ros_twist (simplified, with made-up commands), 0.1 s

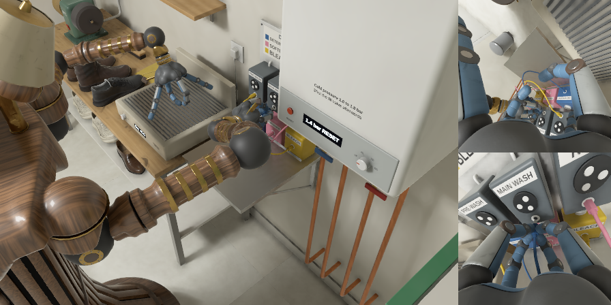R 847 194 1046, 88 34 -32, -16 -41 -90, 8, tips 0 -13 177, 14 3 178, -1 15 177, -13 -2 177. L 575 385 1061, 9 -49 -86, -16 85 -50, 29, tips 0 24 163, 144 0 160, 0 -24 163, -146 0 158. Base. Camera 144 -917 2115, 31 64 -70, 88 -47 -4

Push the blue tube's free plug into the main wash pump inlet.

right_twist: {linear: {x: 0.042, y: 0.008, z: 0.003}, angular: {x: 0.00, y: 0.00, z: 0.00}}
right_gripper: {position: 0.000}
right_thumb: {thumb_x: 0.000, thumb_y: 0.000, thumb_z: 0.000}
right_index: {index_x: 0.000, index_y: 0.000, index_z: 0.000}
right_middle: {middle_x: 0.000, middle_y: 0.000, middle_z: 0.000}
right_ring: {ring_x: 0.000, ring_y: 0.000, ring_z: 0.000}
left_twist: {linear: {x: 0.000, y: 0.000, z: 0.000}, angular: {x: 0.00, y: 0.00, z: 0.00}}
left_gripper: {position: 0.029}
left_thumb: {thumb_x: 0.000, thumb_y: 0.000, thumb_z: 0.000}
left_index: {index_x: 0.000, index_y: 0.000, index_z: 0.000}
left_middle: {middle_x: 0.000, middle_y: 0.000, middle_z: 0.000}
left_ring: {ring_x: 0.000, ring_y: 0.000, ring_z: 0.000}
cmd_vel: {linear: {x: 0.000, y: 0.000}, angular: {z: 0.00}}
